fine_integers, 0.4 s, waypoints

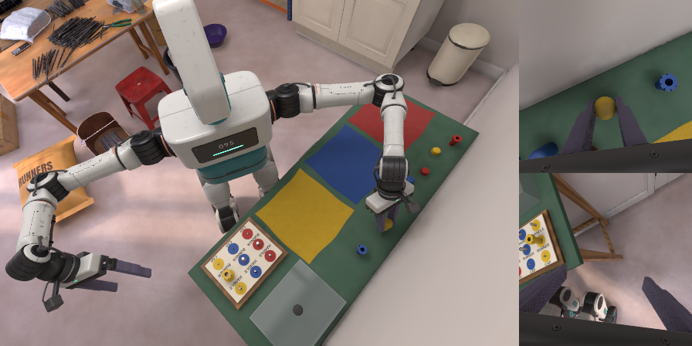R 410 -396 910, 19 35 -92, -6 -93 -37, 128. L 504 398 831, 33 6 -94, 18 -98 0, 33. Base. Camera 624 16 1702, -45 6 -89, 32 94 -10
40966,-39612,91007,-27562,1394,-2549,12800,50377,39773,83082,-30498,-2739,-5249,3264,0,0,0

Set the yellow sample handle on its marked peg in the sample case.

40978,-39612,90987,-27562,1393,-2549,12800,50504,36080,89331,-30582,-2340,-5284,2662,-12,-5,-1
